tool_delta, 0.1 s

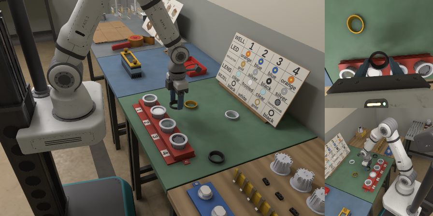R 62 630 927, 1 100 0, 39 0 -92, 59. Base. Camera 727, 0 58 82, 100 -1 0

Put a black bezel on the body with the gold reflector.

R472450495501500500494
